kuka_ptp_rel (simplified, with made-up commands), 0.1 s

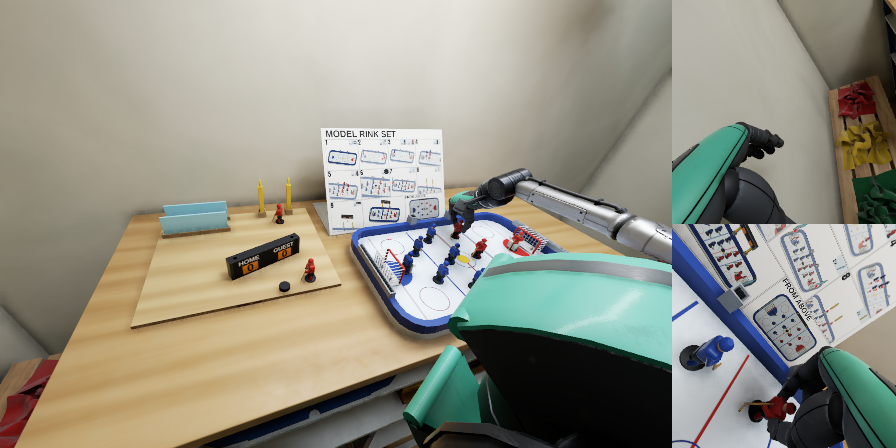R joints 96 120 -96 89 73 -43 -2, 265 -773 64, -13 -30 -94, 89 -45 2, 8, tips 14 30 124, 15 61 126, 6 45 62, -10 43 56, -22 42 51. L joints -35 61 86 127 89 -97 7, 313 465 232, 0 0 -100, -100 0 0, 96, tips 15 12 123, 21 -106 124, 4 -106 125, -13 -107 122, -28 -104 102. Torso joints 232. Base. Head -46 29. Camera 124 -63 441, 54 -63 -56, -71 -70 10

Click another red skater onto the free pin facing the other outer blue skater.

R: PTP_REL {A1 -0.11, A2 0.33, A3 0.90, A4 0.49, A5 0.06, A6 -0.78, A7 -0.09}
R: GRIP(0.0)
L: PTP_REL {A1 0.01, A2 -0.08, A3 0.01, A4 -0.08, A5 0.01, A6 0.00, A7 -0.13}
